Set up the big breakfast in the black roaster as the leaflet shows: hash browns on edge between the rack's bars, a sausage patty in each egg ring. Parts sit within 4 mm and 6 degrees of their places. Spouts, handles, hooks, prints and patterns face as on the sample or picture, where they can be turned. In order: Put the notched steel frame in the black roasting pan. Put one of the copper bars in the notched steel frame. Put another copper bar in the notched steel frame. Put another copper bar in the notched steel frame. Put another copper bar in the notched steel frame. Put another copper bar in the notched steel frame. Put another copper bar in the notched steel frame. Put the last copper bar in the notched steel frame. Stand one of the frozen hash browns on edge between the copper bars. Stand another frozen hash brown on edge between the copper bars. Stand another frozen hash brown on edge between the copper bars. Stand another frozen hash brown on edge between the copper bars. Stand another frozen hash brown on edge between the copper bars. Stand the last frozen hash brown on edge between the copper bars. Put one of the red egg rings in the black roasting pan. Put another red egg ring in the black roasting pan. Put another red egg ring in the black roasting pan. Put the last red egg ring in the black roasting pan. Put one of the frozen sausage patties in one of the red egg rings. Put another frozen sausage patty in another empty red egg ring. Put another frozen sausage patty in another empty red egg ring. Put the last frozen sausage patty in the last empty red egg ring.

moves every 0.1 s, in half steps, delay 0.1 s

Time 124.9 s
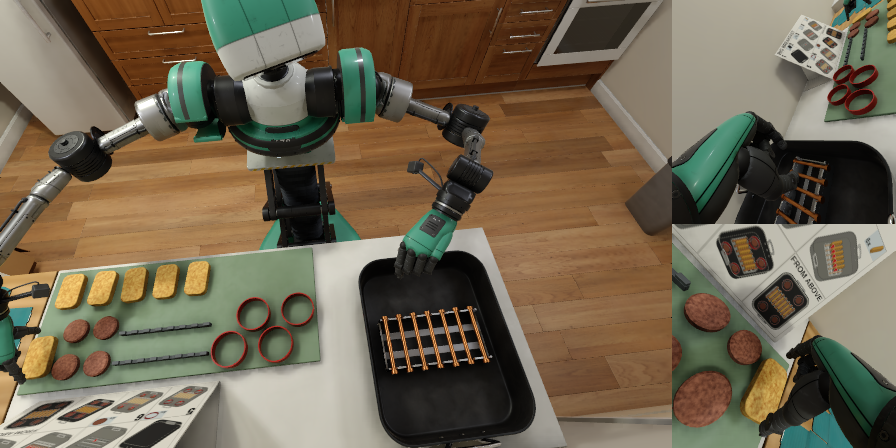C559 R317695277480598495518499402067t515491624i515602625m506543574r490540566l479539560e342644383 L535658317489594469568530567021t515478624i515428625m507456574r490460566l479461559e583655419

L475496483489538498500
L476496482489536498500
L479496484490528499500
L485498490493520499500
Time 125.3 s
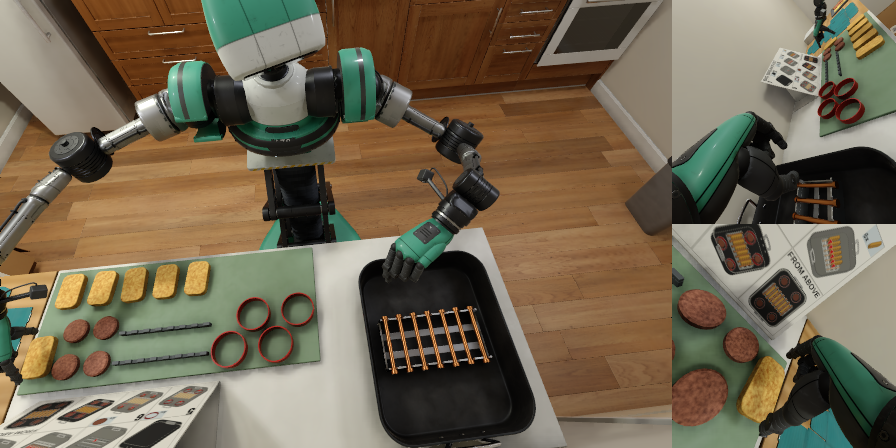C559 R316695277480598495517499401067t515491624i515602625m506543574r490540566l479539560e342644383 L530657313482592465583533544021t515478624i515428625m507456574r490460566l479461559e578660409

L493498496496512499500
hold
hold
hold
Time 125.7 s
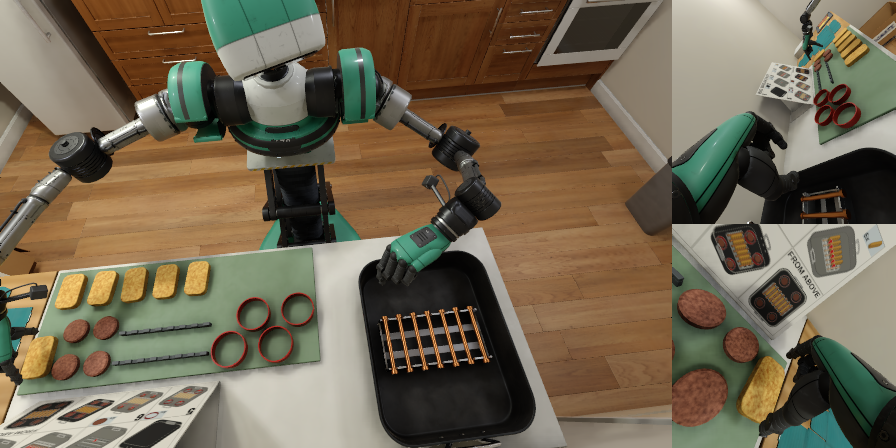C559 R316695277480598495517499401067t515491624i515602625m506543574r490540566l479539560e342644383 L528657312479591464587534534021t515478624i515428625m507456574r490460566l479461559e576661406

hold
R501506501501500499500t500498499i500502499
R501512501t500497499i500504499
R501520501
R500524503500502500500
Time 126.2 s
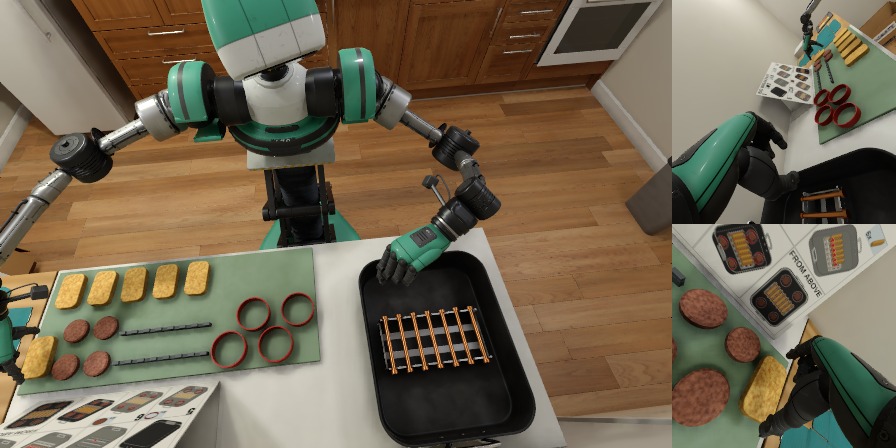C559 R316697277480598496517499401068t514490623i515602625m506543574r490540566l479539560e342644383 L528657312479591464587534535021t515478624i515428625m507456574r490460566l479461559e576661406

R500526503t501499500
R500522500
R500518500
R500514500
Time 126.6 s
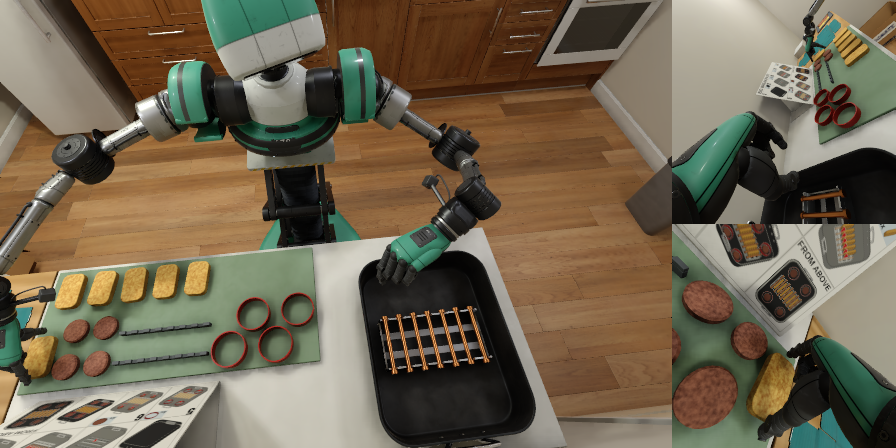C559 R316702277480598496516499401071t515487623i515604624m506543574r490540566l479539560e343646383 L528657312479591464587534535021t515478624i515428625m507456574r490460566l479461559e576661406

R501508501
hold
hold
Rt500503501i500497501
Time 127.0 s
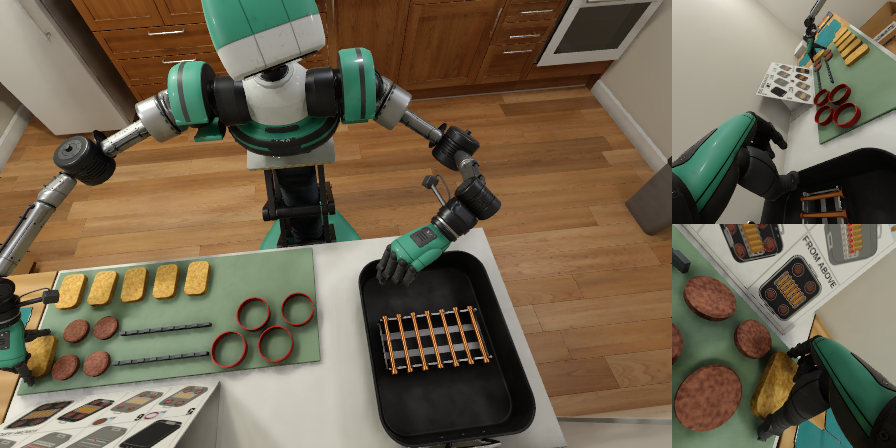C559 R316704277480598496516499401071t515488623i515604624m506543574r490540566l479539560e343647383 L528657312479591464587534535021t515478624i515428625m507456574r490460566l479461559e576661406

Rt500505501i500495501
Ri500495501
Ri500498501
Rt499509502i500495501m500500497r500500498l500500498
Rt499510503r500500497
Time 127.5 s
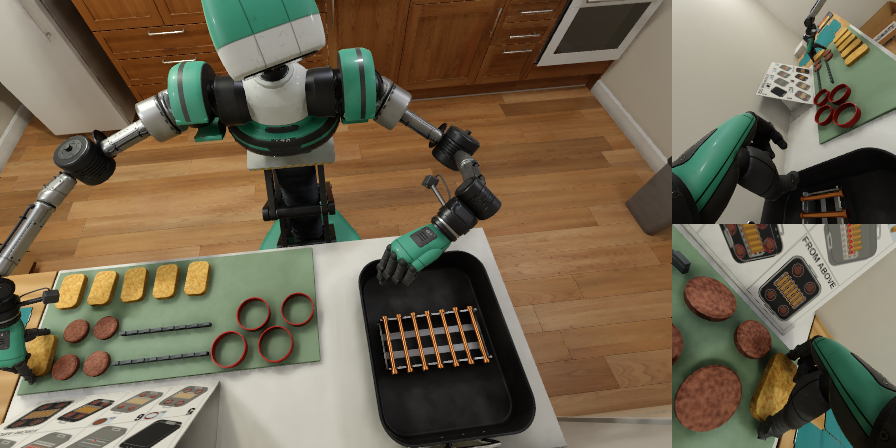C559 R316703277480598496516499401068t516488623i515600625m506543574r490540566l479539560e343647383 L528657312479591464587534535021t515478624i515428625m507456574r490460566l479461559e576661406

Rt500511503i501490502m500500497r500500497l501500497
Ri500490502m500500497r500500497
Rm500500497r500500497l501501497
Rm500500497r500500497
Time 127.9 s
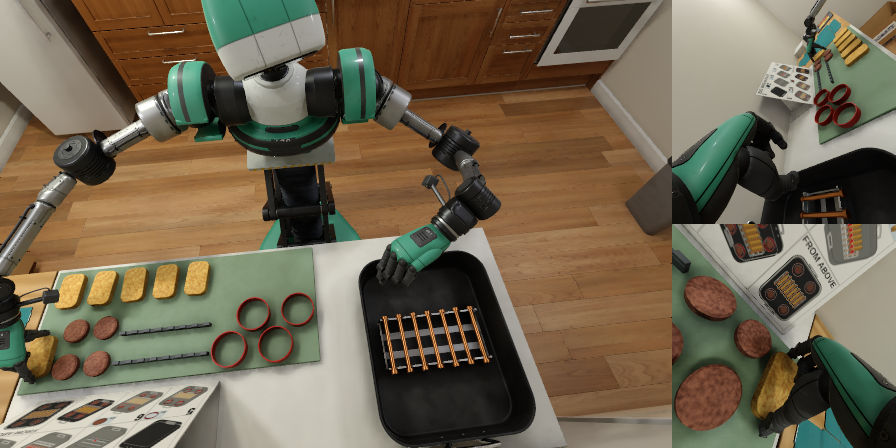C559 R316704277480598496516499401066t515491624i515600625m506543570r490540562l479539557e343647383 L528657312479591464587534535021t515478624i515428625m507456574r490460566l479461559e576661406

hold
Rm500500497r500501497l500500498
R500492500
R500478500
R506462500m500501498r499501499l500501499
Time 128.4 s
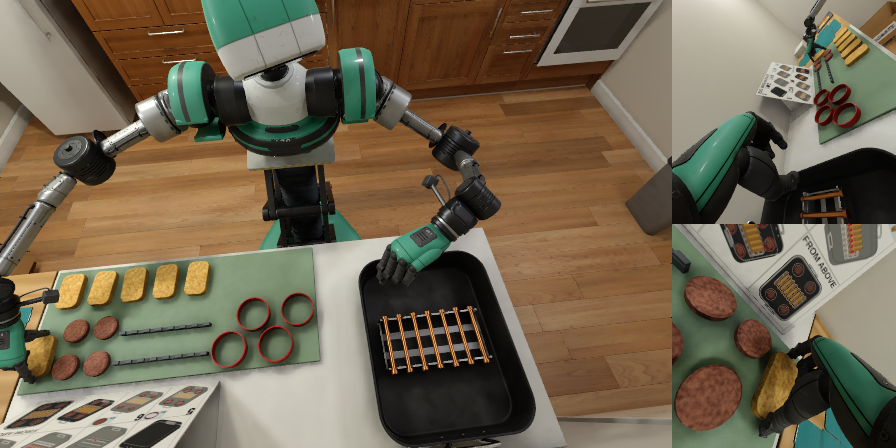C559 R316703277480598496516499401066t515491624i515600625m506543566r490541558l479540553e343647383 L528657312479591464587534535021t515478624i515428625m507456574r490460566l479461559e576661406

R517448502500500497500
R542442507500498497500
R573444511500496494500
R597452517502496491500
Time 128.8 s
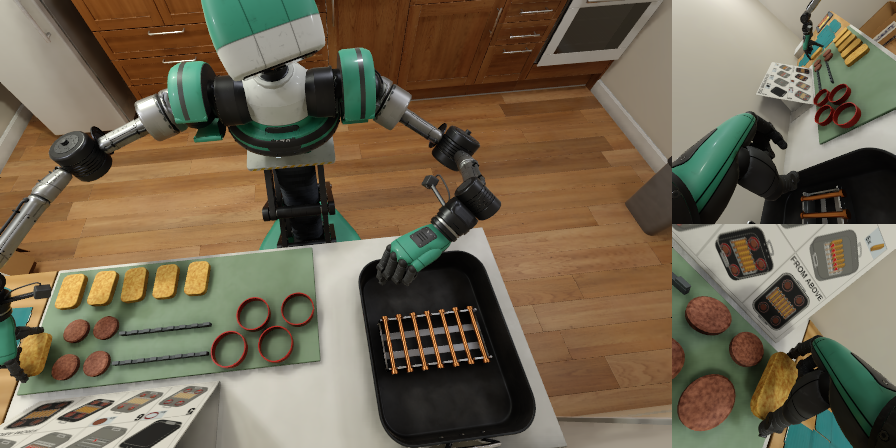C559 R320694277482598496517499401066t515491624i515600625m506544564r490542557l479541552e341644385 L528657312479591464587534535021t515478624i515428625m507456574r490460566l479461559e576661406

R609462519502494486500
R613470517503492481500
R616476517503490479500
R616480517503490479500e496488507
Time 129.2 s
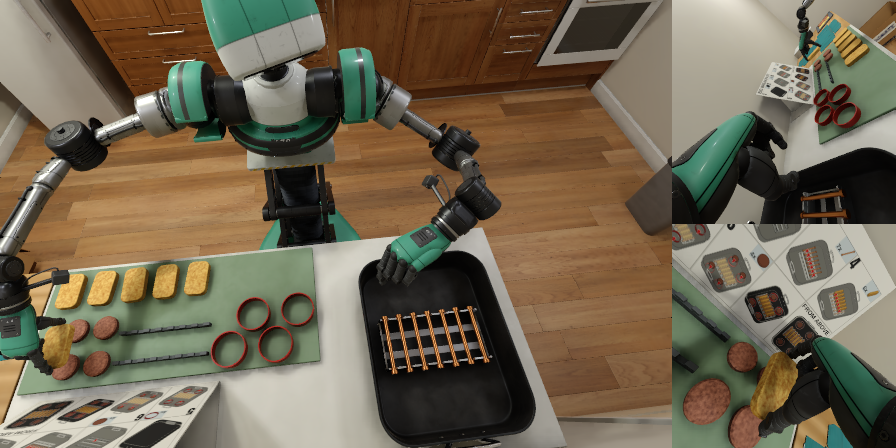C559 R341686281490599496521498402066t515491624i515600625m506544564r490542557l478541552e338641390 L528657312479591464587534535021t515478624i515428625m507456574r490460566l479461559e576661406

R614482519503488479500e499492501
R614480519503488476500e500496500
R616482520503488476500 L500500500
R616480517503490479500
